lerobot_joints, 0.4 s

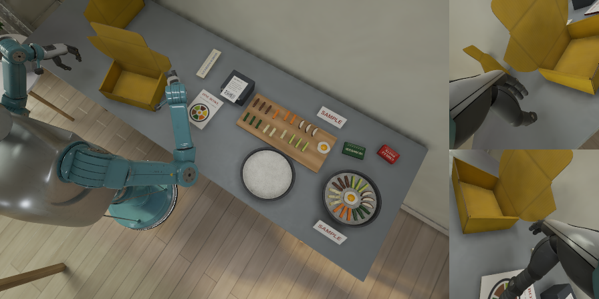R joints 20 38 -6 117 52 -81 -9, 470 -262 125, 4 3 -100, 83 56 5, 96, tips 15 -31 111, 21 124 111, 4 125 112. L joints 21 24 -3 125 34 -94 1, 464 237 148, 5 -2 -100, -93 37 -6, 42, tips 15 -19 124, 21 -75 125, 4 -76 125. Torso joints 322. Base. Camera 63 -655 1066, 24 12 -96, 31 -95 -5
{"right_j1.pos": 20.3, "right_j2.pos": 37.6, "right_j3.pos": -6.4, "right_j4.pos": 116.7, "right_j5.pos": 51.5, "right_j6.pos": -80.6, "right_j7.pos": -8.6, "right_grip.pos": 100, "right_thumb_x.pos": 15.0, "right_thumb_y.pos": -31.3, "right_thumb_z.pos": 110.9, "right_index_x.pos": 21.3, "right_index_y.pos": 124.4, "right_index_z.pos": 111.0, "right_middle_x.pos": 4.1, "right_middle_y.pos": 124.8, "right_middle_z.pos": 112.5, "left_j1.pos": 20.8, "left_j2.pos": 24.0, "left_j3.pos": -3.2, "left_j4.pos": 125.4, "left_j5.pos": 34.0, "left_j6.pos": -93.9, "left_j7.pos": 0.5, "left_grip.pos": 44, "left_thumb_x.pos": 14.5, "left_thumb_y.pos": -18.6, "left_thumb_z.pos": 124.1, "left_index_x.pos": 21.1, "left_index_y.pos": -75.5, "left_index_z.pos": 125.1, "left_middle_x.pos": 4.0, "left_middle_y.pos": -75.8, "left_middle_z.pos": 124.8, "t1.pos": 322.0, "forward.pos": 0.0, "left.pos": 0.0, "turn_left.pos": 0.0}

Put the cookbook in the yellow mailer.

{"right_j1.pos": 22.1, "right_j2.pos": 42.2, "right_j3.pos": -6.2, "right_j4.pos": 100.4, "right_j5.pos": 69.2, "right_j6.pos": -77.3, "right_j7.pos": -37.5, "right_grip.pos": 100, "right_thumb_x.pos": 15.0, "right_thumb_y.pos": -17.1, "right_thumb_z.pos": 118.5, "right_index_x.pos": 20.7, "right_index_y.pos": 113.7, "right_index_z.pos": 116.4, "right_middle_x.pos": 4.1, "right_middle_y.pos": 118.6, "right_middle_z.pos": 115.1, "left_j1.pos": 20.8, "left_j2.pos": 24.0, "left_j3.pos": -3.2, "left_j4.pos": 125.4, "left_j5.pos": 34.0, "left_j6.pos": -93.9, "left_j7.pos": 0.5, "left_grip.pos": 44, "left_thumb_x.pos": 14.5, "left_thumb_y.pos": -18.9, "left_thumb_z.pos": 124.8, "left_index_x.pos": 21.0, "left_index_y.pos": -76.2, "left_index_z.pos": 125.0, "left_middle_x.pos": 4.0, "left_middle_y.pos": -75.8, "left_middle_z.pos": 124.8, "t1.pos": 322.1, "forward.pos": 0.1, "left.pos": 0.0, "turn_left.pos": 0.0}
